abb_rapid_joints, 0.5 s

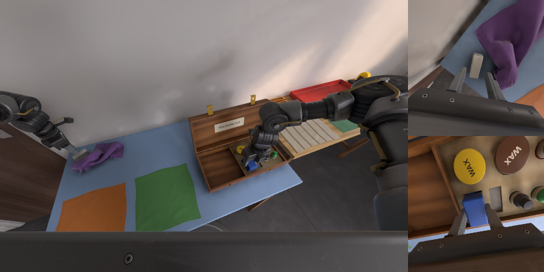R joints 90 31 -116 116 -67 -10 153, 435 -223 54, 0 0 -100, 34 -94 0, 41. L joints 93 59 -124 56 -64 19 51, 497 656 72, 0 0 -100, -63 -77 0, 44. Torso joints 740. Base. Head 0 52. Camera 126 0 649, 62 0 -78, 0 -100 0
T_ROB_R: MoveAbsJ [90.5,31.5,-115.7,116.0,-66.7,-10.3,152.7], vmax, fine, tool0;
T_ROB_R: g_MoveTo 41.3;
T_ROB_L: MoveAbsJ [93.2,59.2,-124.1,55.8,-63.9,18.6,51.0], vmax, fine, tool0;
T_ROB_L: g_MoveTo 44.0;
Set_torso [739.9];
Set_base [0.0,0.0,0.0];
Set_head [-0.1,51.6];

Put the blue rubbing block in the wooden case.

T_ROB_R: MoveAbsJ [89.4,31.2,-116.0,114.9,-66.1,-11.1,151.7], vmax, fine, tool0;
T_ROB_R: g_MoveTo 36.8;
T_ROB_L: MoveAbsJ [93.2,59.3,-124.1,55.8,-63.9,18.6,51.0], vmax, fine, tool0;
Set_head [0.0,51.6];
